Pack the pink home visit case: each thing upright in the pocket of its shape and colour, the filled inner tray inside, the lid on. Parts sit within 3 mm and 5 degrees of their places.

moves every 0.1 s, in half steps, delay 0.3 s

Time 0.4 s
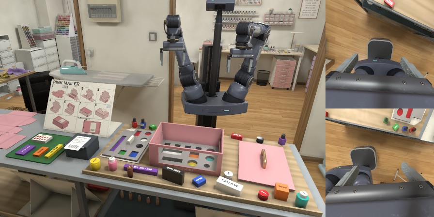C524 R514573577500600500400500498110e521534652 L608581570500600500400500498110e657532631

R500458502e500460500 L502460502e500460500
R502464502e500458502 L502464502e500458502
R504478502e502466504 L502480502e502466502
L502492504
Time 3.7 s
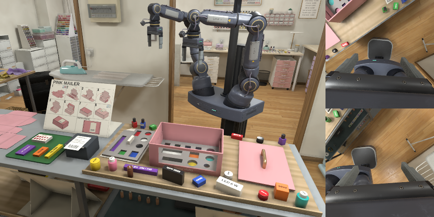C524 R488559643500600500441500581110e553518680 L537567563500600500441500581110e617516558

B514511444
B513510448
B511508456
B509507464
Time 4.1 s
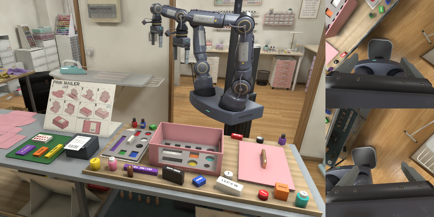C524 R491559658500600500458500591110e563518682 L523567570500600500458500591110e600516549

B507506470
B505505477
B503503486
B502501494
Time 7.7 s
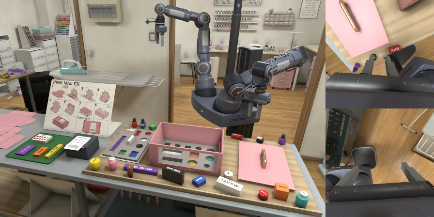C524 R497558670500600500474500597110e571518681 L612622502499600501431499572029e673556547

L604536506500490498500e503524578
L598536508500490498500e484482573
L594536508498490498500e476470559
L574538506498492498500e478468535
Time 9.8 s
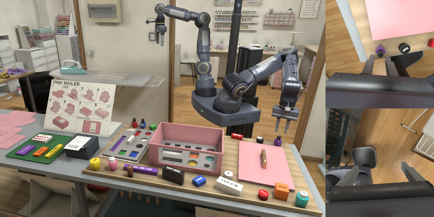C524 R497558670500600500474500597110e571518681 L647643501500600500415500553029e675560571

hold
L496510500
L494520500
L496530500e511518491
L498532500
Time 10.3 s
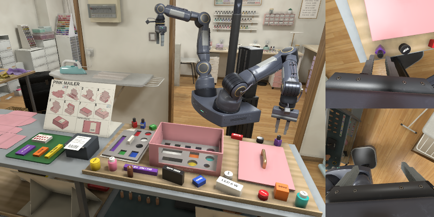C524 R497558670500600500474500597110e571518681 L648644501500600500415500553029e676561570

L500526500
L500518500
hold
hold
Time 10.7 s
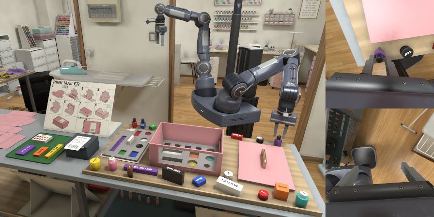C524 R497558670500600500474500597110e571518681 L647650501500600500415500553029e678564567

hold
L500500500500500500472
hold
hold
hold
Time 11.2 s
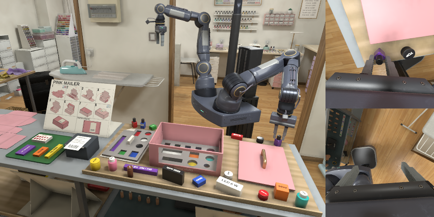C524 R497558670500600500474500597110e571518681 L647652501500600500415500553029e678565567

hold
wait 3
L496480500
L490462497
L468452496500504500500
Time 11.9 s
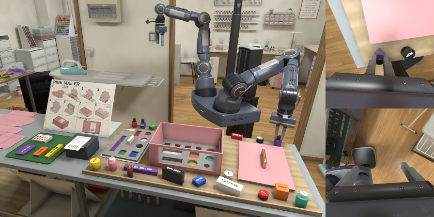C524 R497558670500600500474500597110e571518681 L647652501500600500415500553017e678565567

L444452493500510500500e491476477
L422454489500514500500e491474457
L409458489500514500500e487472441
L401458486500516502500
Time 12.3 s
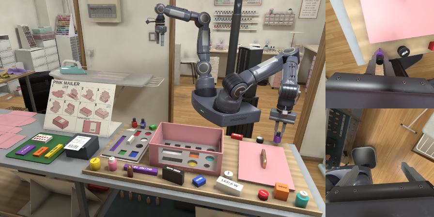C524 R497558670500600500474500597110e571518681 L644645501500600500416500554017e676561567

L403460486500516502500
L401460486500516502500
L403460488500516500500e465470422
L403460488500516502500e459472421
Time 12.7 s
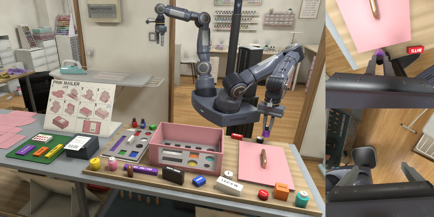C524 R497558670500600500474500597110e571518681 L625635498500600500422501563017e673554556

L403460486502516502500e450466425
L403458486500516502500e438462430
L403458486500516500500e432462436
L403464486500516500500e425462443
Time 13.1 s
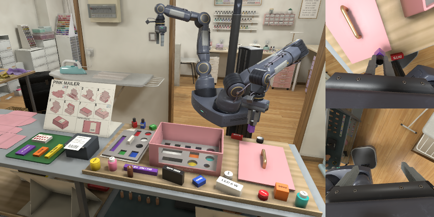C524 R496558670500600500474500597110e571518681 L604627495501600500431501572017e665547539

L401472486500516502500e417460451
L397482486500516502500e402454460
L399494488500516502500
L422500491500514502500
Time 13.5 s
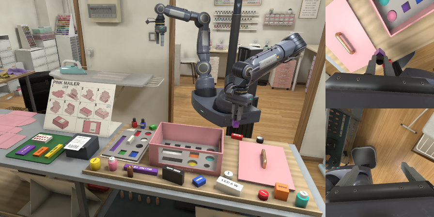C524 R496558670500600500474500597110e571518681 L583618492501600500440500580017e650538524

L444500493500510502500
L454500493500508500500e436476506
L456500493498508500500e448488495
L456510491498508502500e472514462
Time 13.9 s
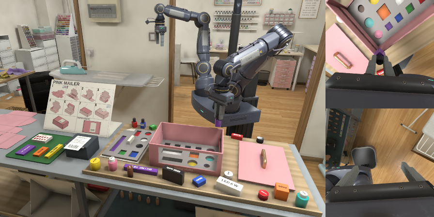C524 R496558670500600500474500597110e571518681 L562616489500600500450500586017e628528518

L458532492500506502500e493546423
L460550496500506500500e493564407
L464564498500506500500
L470580498500506502500
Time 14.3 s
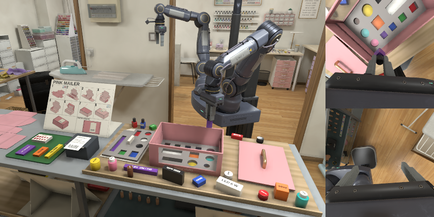C524 R496558670500600500474500597110e571518681 L552617487500600500455501589017e618526515

L478580499
L488566499
L496550502
L500530502500502500500
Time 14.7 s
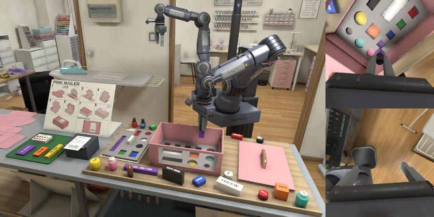C524 R496558670500600500474500597110e571518681 L544632486500600500459500591017e614540497

L500514502
hold
L502500502
hold
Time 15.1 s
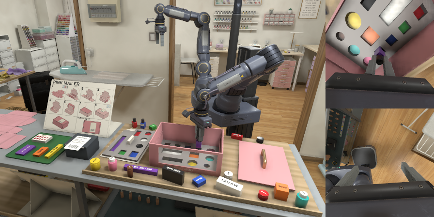C524 R496558670500600500474500597110e571518681 L542643486500600500459500591017e611547490

hold
hold
hold
L504496502
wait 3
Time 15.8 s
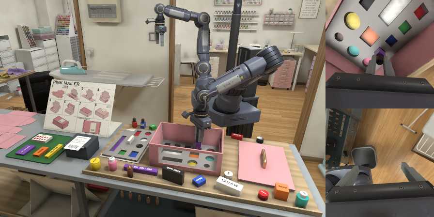C524 R496558670500600500474500597110e571518681 L542644486500600500460500592017e611548490

L502500502500498500500
L502506502500494500500
L502510502498492500500
L502510502
L500508502
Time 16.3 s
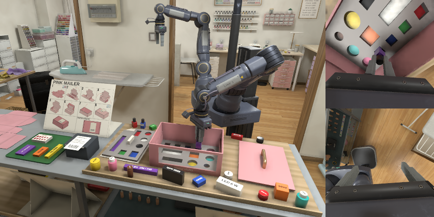C524 R496558670500600500474500597110e571518681 L542644486500600500459500591017e611548490

L500508502
L502510502
L502510502
L502508500
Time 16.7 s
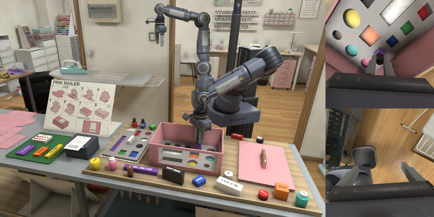C524 R496558670500600500474500597110e571518681 L542647486500600500456501590017e610549489

L502506500
L502504500500500500510
L502502502500500500509
hold
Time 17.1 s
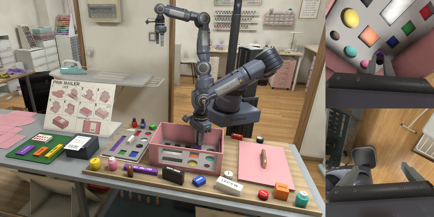C524 R496558670500600500474500597110e571518681 L542649486500600500456501590017e609550488

L502498502
hold
hold
hold
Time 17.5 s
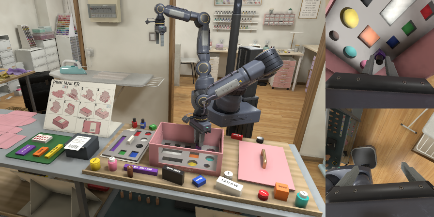C524 R496558670500600500474500597110e571518681 L542650486500600500456501590026e609550488

hold
L502478500
L502456498500502500500
L504434494500504500500
L505420486500508500500
L512418469500516500500
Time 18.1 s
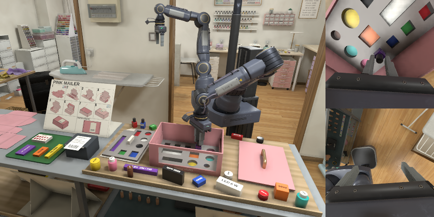C524 R496558669500600500474500597110e571518681 L542647486500600500456500590026e610550488

L517424449500524500520e525476526
L522450433500530500500
L522474425500536500500
L525488421500538500500
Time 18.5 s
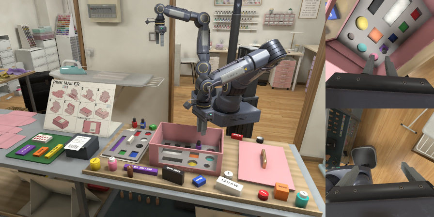C524 R496558670500600500474500597110e571518681 L544630481500600500465501594026e614542495

L525490419500538500500
L527494417500538500500
L525496421500538500500
L525498421498538500500
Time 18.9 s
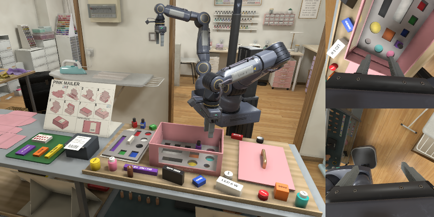C524 R496558670500600500474500597110e571518681 L549624465500600500491500600046e619545494

L525498421498538500500
L525500421498538500500
L525502421498538500500
L525516421498538498500
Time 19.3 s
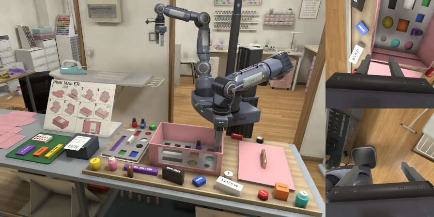C524 R496558670500600500474500597110e571518681 L554624447500600501520500598046e621553488

L522534427498536498500
L518562441498528500500
L512580461498520500500
L507580476498512500500
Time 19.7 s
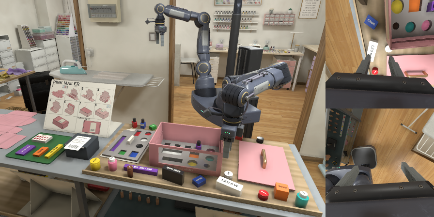C524 R496558670500600500474500597110e571518681 L559626430500600500546500589046e618562482

L505562490498506502500
L502542496
L502524500
L500510502500500500500
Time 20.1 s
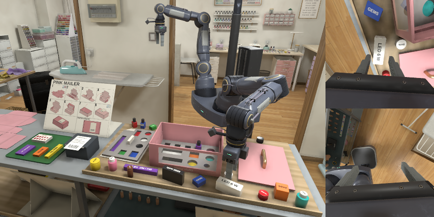C524 R496558669500600500474500597110e571518681 L562643421500600500558500582046e616574477

hold
hold
hold
hold
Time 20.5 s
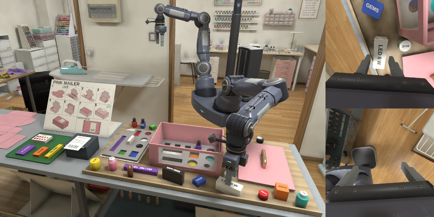C524 R496558669500600500474500597110e571518681 L562648421500600500558500581046e616578476

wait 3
L500506504
L500518504
L502528504
L502530502
L502524502
L500514502
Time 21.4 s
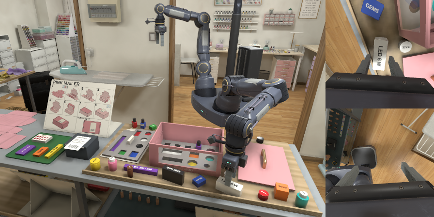C524 R496558669500600500474500597110e571518681 L561650421500600500558500581046e616579476

hold
hold
L502498502500500500460
L502498502500500500460
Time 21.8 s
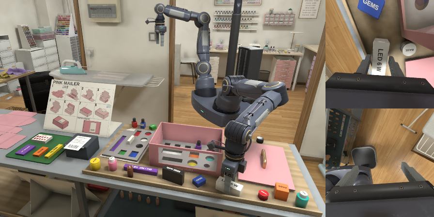C524 R496558669500600500474500597110e571518681 L562655421500600500558500581046e616582476

L502498502500500500460
L502498502500500500460
L502498502500500500490
L502498502500500500490
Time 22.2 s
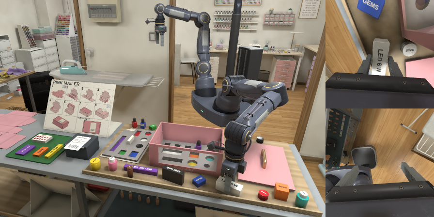C524 R496558669500600500474500597110e571518681 L562656421500600500558500581036e616582475

L502498502500500500490
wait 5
L500478504
L500456504
L495434510
L491418515500498500500
L485402521
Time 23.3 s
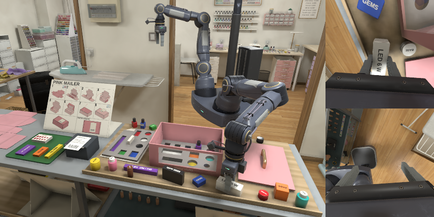C524 R496558669500600500474500597110e571518681 L561653421500600500558500581035e616580476

L478394527500496500500
L474402535500494500500
L465412544500492500500e485448519
L452448561500490500500e485456517
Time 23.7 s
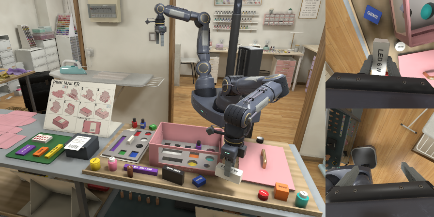C524 R496558669500600500474500597110e571518681 L559637424500600500558500582035e616572478

L437478578500488500500
L433496584500486500500
L429498586500484500500
L431498584500486500500
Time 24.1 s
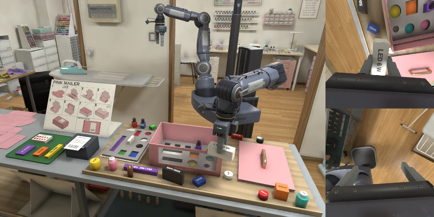C524 R496558669500600500474500597110e571518681 L551620433500600500553500585035e613561482

L433502582500486502500
L433516582500486502500
L437534578502486500500
L444550571502488500500
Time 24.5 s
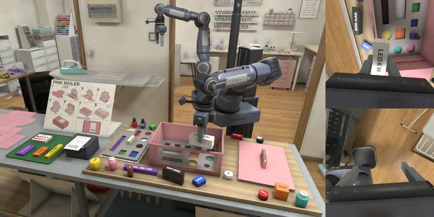C524 R496558669500600500474500597110e571518681 L536620451501600499543500590035e607558483

L446562565500490502500
L450566561500490502500
L455564557500490500500
L465556544500492500500
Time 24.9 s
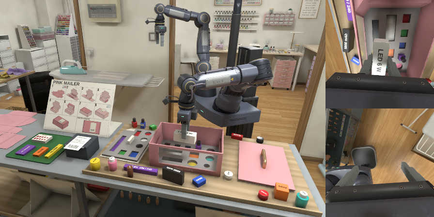C524 R496558670500600500474500597110e571518681 L521628468501600500533500594035e598560482

L478550531
L491536515
L498524506
L500510502
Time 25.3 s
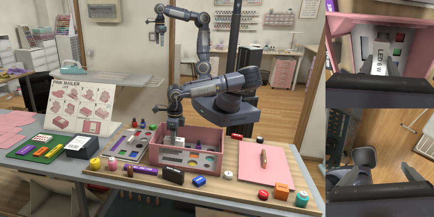C524 R496558670500600500474500597110e572518681 L511642479501600500527500596035e587566480

hold
hold
L502498500
L502502500500498500500
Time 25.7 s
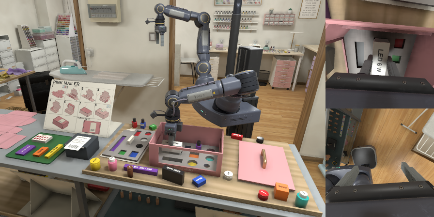C524 R496558670500600500474500597110e572518681 L510648481500600500526500596035e585570479

L504508498
L504510500e502516494
L502510500e504522492
L502510500e500518494
L500508502e500514496
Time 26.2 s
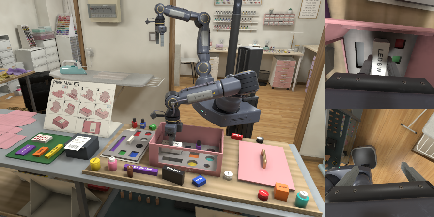C524 R496558670500600500474500597110e572518681 L510649481500600500526500597035e585570479

L500508502e498508498
L502508502
L502508502
L502506502500498502510
